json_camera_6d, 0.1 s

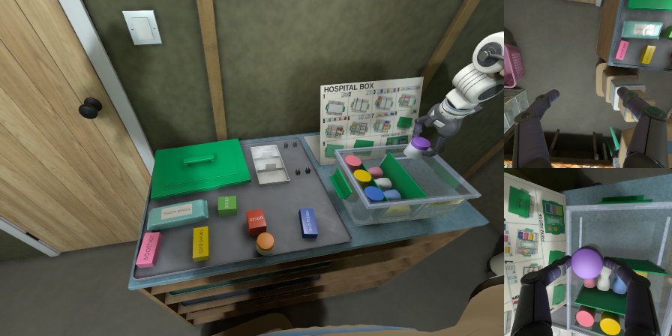R 527 -76 648, 18 46 87, 11 87 -48, 45, tips 0 -31 146, 0 31 146. L -441 46 254, 0 70 72, 95 -22 22, 91, tips 0 54 146, 0 -53 147. Base. Head -18 46. Camera 600, 0 -69 -72
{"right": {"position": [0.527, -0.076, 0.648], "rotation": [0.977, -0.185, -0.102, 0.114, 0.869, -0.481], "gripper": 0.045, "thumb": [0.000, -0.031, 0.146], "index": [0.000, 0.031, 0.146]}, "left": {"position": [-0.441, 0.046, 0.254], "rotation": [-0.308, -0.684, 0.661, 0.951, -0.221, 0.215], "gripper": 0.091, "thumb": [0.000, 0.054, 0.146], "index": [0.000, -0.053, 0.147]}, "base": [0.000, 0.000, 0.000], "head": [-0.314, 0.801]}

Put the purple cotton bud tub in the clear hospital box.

{"right": {"position": [0.528, -0.062, 0.662], "rotation": [0.980, -0.178, -0.091, 0.111, 0.866, -0.488], "gripper": 0.031, "thumb": [0.000, -0.023, 0.144], "index": [0.000, 0.017, 0.143]}, "left": {"position": [-0.441, 0.046, 0.254], "rotation": [-0.308, -0.684, 0.661, 0.951, -0.222, 0.215], "gripper": 0.092, "thumb": [0.000, 0.055, 0.146], "index": [0.000, -0.054, 0.147]}, "base": [0.000, 0.000, 0.000], "head": [-0.314, 0.802]}
